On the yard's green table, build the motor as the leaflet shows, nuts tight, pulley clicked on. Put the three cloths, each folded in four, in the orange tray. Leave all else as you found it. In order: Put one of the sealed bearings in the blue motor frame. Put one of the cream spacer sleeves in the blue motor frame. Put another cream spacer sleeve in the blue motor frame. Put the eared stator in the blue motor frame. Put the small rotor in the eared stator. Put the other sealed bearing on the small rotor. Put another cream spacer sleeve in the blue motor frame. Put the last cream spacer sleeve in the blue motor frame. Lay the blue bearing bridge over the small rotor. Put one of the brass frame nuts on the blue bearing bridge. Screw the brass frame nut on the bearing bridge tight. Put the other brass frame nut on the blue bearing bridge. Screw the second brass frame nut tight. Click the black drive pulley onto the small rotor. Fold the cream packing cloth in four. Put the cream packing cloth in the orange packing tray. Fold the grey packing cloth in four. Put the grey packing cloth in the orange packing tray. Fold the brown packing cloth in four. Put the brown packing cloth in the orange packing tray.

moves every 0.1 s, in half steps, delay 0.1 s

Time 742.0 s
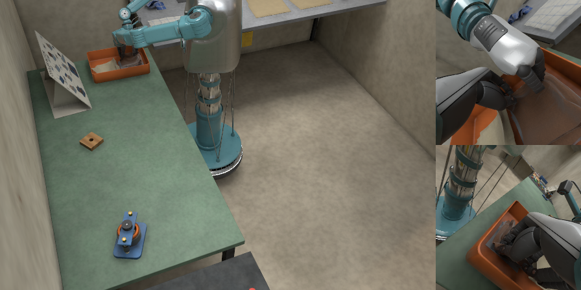C547 R391866772500600499538499408000t514533624i521547624m504550626e432790829 L373865765500600500539500408000t517457624i522443624m504453625e417785690

hold
R500502500 L500504500
R500506500 L500506500e506512499
R500508500 L500506500e506516499
R500506500 L500506498e506514499
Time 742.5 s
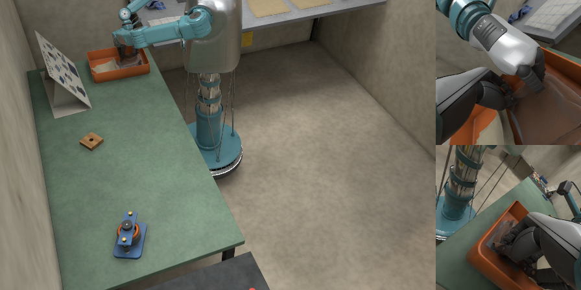C547 R391866772500600499538499408000t514533624i521547624m504550626e432790828 L373866766500600500538500408000t517457624i522443624m504453625e418786690

R500504500 L500506500e504512501
R500504500 Le504510501
hold
R500500500
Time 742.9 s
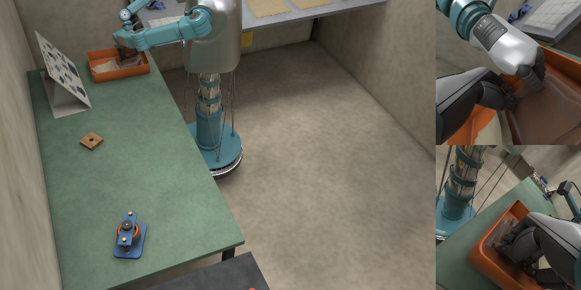C547 R391867772500600499538499408000t514533624i521547624m504550626e432791828 L373867766500600500539500408000t517457624i522443624m504453625e419789690

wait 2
Rt508550471i495469479 Lt506455469i498527485m502517489
Rt506539481i497480488m501489492 Lt503467480i498519491m501508493
Rt503514495i499502498m500506497 Lt500494496i499502499m500492499
Rt501495500i500519501m501515499 Lt497515500i498490501m500480500
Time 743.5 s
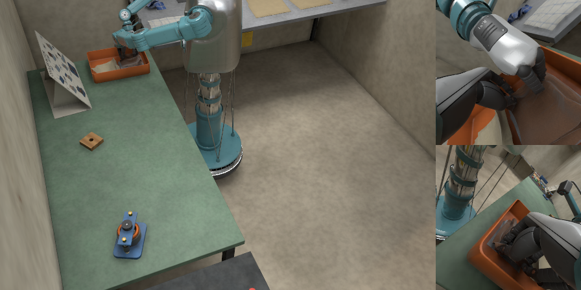C547 R391867772500600499538500408001t514534624i521549625m503552625e433791828 L373867766500600500539500408000t519457623i525444624m504451624e419789690

Rt501490501i500522501m501518500 Lt496519501i497487502m500479501
Rt501486502i500520500m501515501 Lt497521502i498488502m501484501
Rt500493501i500508500m500506500 Lt499509501i499495501m500494501
Ri500500499 Lt500502500i500499500m500499500
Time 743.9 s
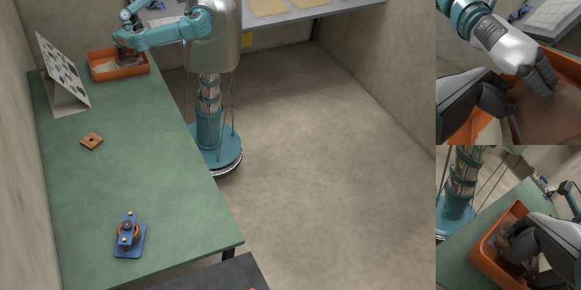C547 R391867772500600499538500408031t515524625i521571625m504570625e433791828 L373867766500600500538500408031t515476624i521431626m504430625e419789690

Rt500501500i500497500 Li500501500m500501500
Rm500499500
R500498500
Le503508496
R500498500 L500498500
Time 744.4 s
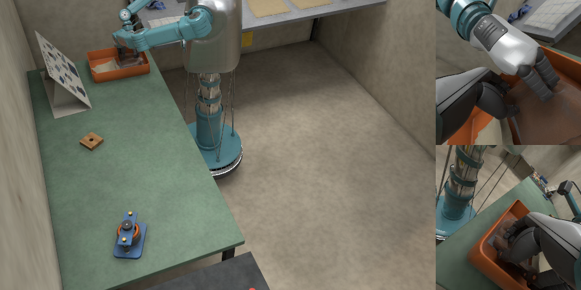C547 R391867772500600499538499408028t515525625i521568625m504569625e433791828 L373867766500600500538500408029t515475624i521432626m504431625e419789690

R500496500 L500496500
R500494500 L500492500
R500490500 L500490500
R500486500 L500488500
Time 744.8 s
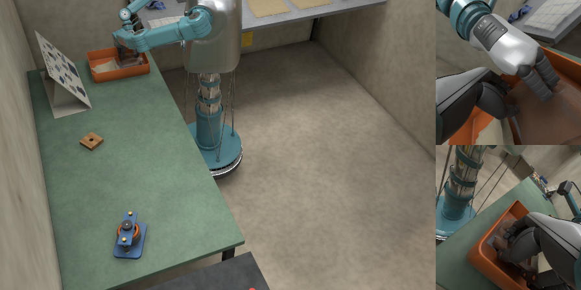C547 R391866772500600499538500408028t515525625i521568625m504568625e432790829 L373866766500600500538500408029t515475624i521432626m504431625e419789689

R500480500 L500482500
R500474502e496480510 L500474500
R500466500 L500464500
R500456500 L502456500
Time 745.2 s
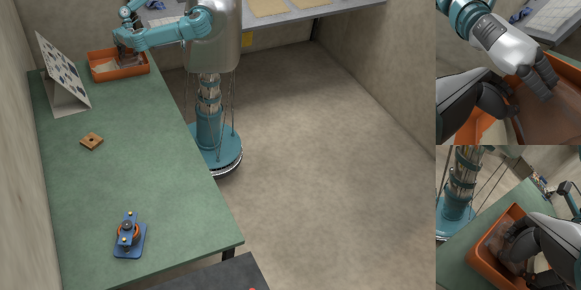C547 R391861772499600499538500408028t515525625i521568625m504568625e432786831 L373861766500600499538500408029t515475624i521432626m504431625e417785687

R502448500 L500448500
R500442500 L500442500
R500440500 L500438500
R500438500 L500438500
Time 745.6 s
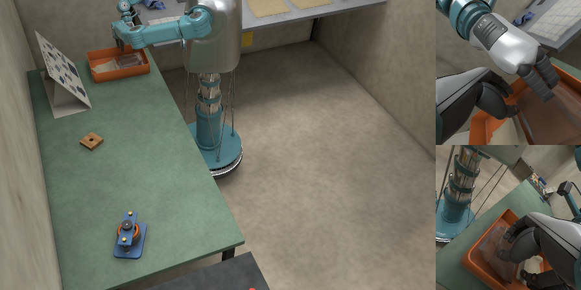C547 R391852772499600499538500408028t515525625i521568625m504568625e432783834 L373851766499600500538500408029t515475624i521432626m504431625e415780684

R500438500e497466516 L500438500
R502442500e498466514 L500442500
R500450500e498472510 L500448500
R500458500 L500456502
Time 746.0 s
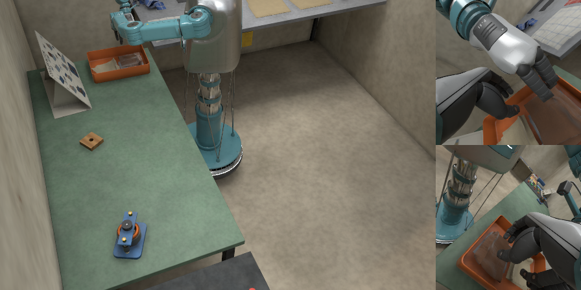C547 R391837772499600499538500408028t515525625i521568625m504568625e432775838 L373837766499600500539500408029t515475624i521432626m504431625e412772680

R500476500 L502476500
L500492500
R500500500
hold
Rt500497500i500503500m500503500 L500500498t500503500i500497500m500497500
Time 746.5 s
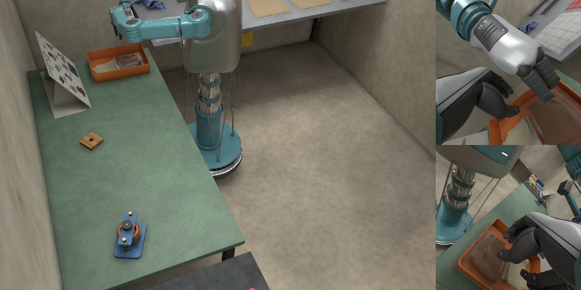C547 R391833772500600499538500408028t515525625i521568625m504568625e432773838 L373832766500600500538500408029t515475624i521432626m504431625e412770680

R500498500t500492500i500509500m500508500 L501500494t500508500i500491500m500492500
R500496502500502500500t500486500i500514500m500514500 L500500486t500513500i500486500m500487500
R500494502t500483500i500516500m500517500 L501498478t500517500i500483500m500484500
R502494502500502500500t500482500i500517500m500518500 L503496470t500518500i500483499m500482500
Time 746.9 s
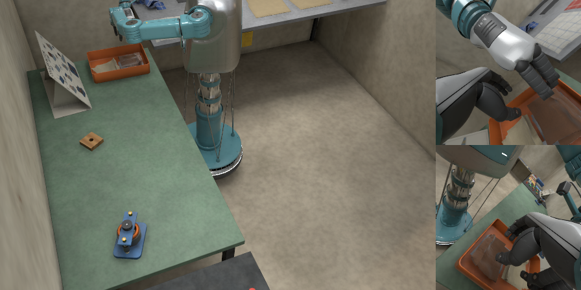C547 R391832773500600499537500407048t515516625i521579625m504579625e432773839 L373832764500600500538500408049t515485624i521421626m504421625e412770678

R502492500500504500500t500482500i500517500m500517500 L504496462t500518500i500483499m500482500
R502492502i500512500m500512500 L505496454e501488456
R501490504500504500500 L506494446t500507500
R503488505500506500500 L507494440500498500500
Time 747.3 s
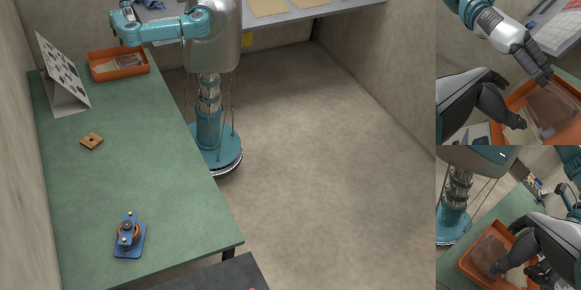C547 R391830773499600499535500406089t515495625i521599625m504599625e433772840 L375831753499600500538500408089t515505624i521401625m504401626e412768667

R504486503500506500500 L512496437
R504486503500506500500 L514496437
R503488505 L516496440500500498500
R501488504500504500500 L518498440
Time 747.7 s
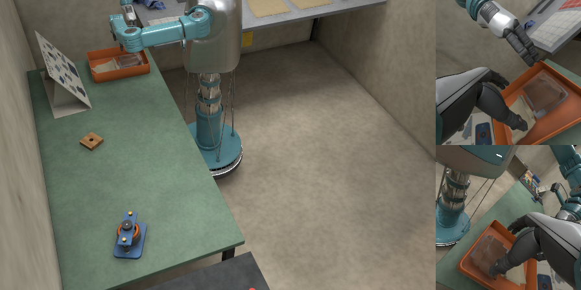C547 R392828774499600499531500405090t515495625i521599625m504599625e434771842 L377830740499600500539500408090t515506624i521401625m504401625e415767654

R501486504500506498500 L522498441e519488444
R503486505500506498500 L524498441
R503486505500506500500 L524498441500498500500
R501486504500506500500 L524498441
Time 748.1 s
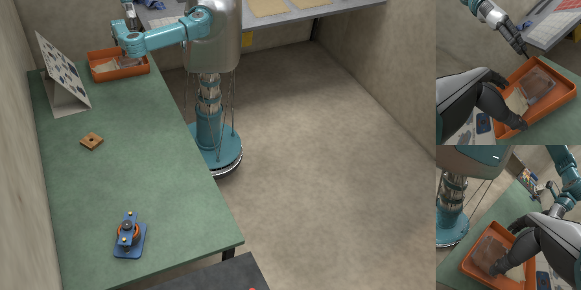C547 R393825775500600500528500404090t515495625i521599625m504599625e435770843 L382830729499600500540500408090t515506624i521401625m504401625e419765644

R502486502500504500500 L524498439
R504488503500504500500 L524498441
R503490505500504500500 L521500447
R503490505500504500500 L519500454
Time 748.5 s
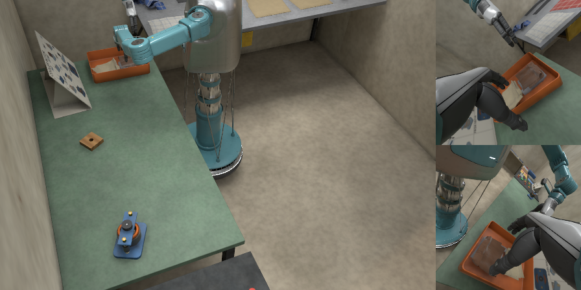C547 R393822775500600500524500403090t515495625i521599625m504599625e436768846 L387829715499600500540501408090t515506624i521401625m504401625e427765630

R502490502500504500500 L516500462
R500492502 L511498469
R500496500500502500500 L508498477500498498500
R502498500 L506500485
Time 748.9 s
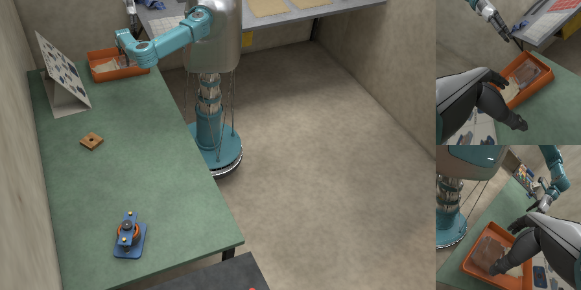C547 R393820776500600500522500402090t515495625i521599625m504599625e437767846 L390829709500600500540500409090t515506624i521401625m504401625e431765625

L504500490
hold
hold
hold
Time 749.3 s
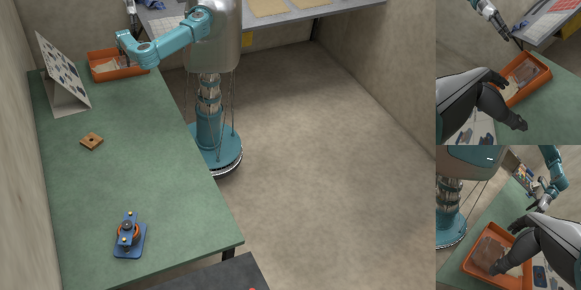C547 R394820776500600500522500402090t515495625i521599625m504599625e437767847 L391829707500600500541500409090t515506624i521401625m504401625e433764623

hold
hold
hold
hold
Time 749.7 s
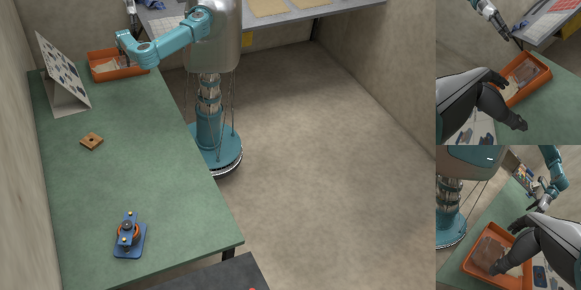C547 R394820776500600500522500402090t515495625i521599625m504599625e437767847 L391829707500600500541500409090t515506624i521401625m504401625e433764623

hold
hold
hold
hold
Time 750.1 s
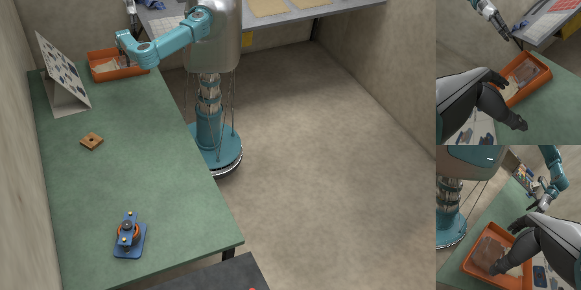C547 R394820776500600500522500402090t515495625i521599625m504599625e437767847 L391829707500600500541500409090t515506624i521401625m504401625e433764623

done
